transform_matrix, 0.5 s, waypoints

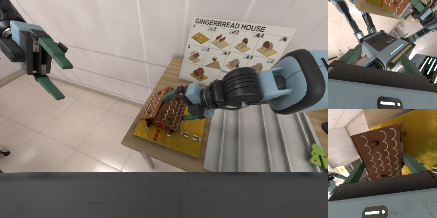R 429 -43 104, 25 65 -72, -24 -68 -69, 110. L 408 259 249, -59 -65 -48, 10 -65 75, 110. Base. Head 0 54. Camera 191 0 431, 59 0 -81, 0 -100 0
right matrix: 0.940 -0.237 0.247 0.429 -0.342 -0.680 0.648 -0.043 0.014 -0.694 -0.720 0.104; gripper: 0.110
left matrix: 0.804 0.098 -0.586 0.408 -0.394 -0.651 -0.649 0.259 -0.445 0.753 -0.485 0.249; gripper: 0.110
base: 0.000 0.000 0.000
head: -0.001 0.943

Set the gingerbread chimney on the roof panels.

right matrix: 0.940 -0.236 0.247 0.424 -0.341 -0.681 0.648 -0.058 0.016 -0.693 -0.721 0.121
left matrix: 0.804 0.098 -0.587 0.408 -0.394 -0.651 -0.649 0.259 -0.445 0.753 -0.485 0.250
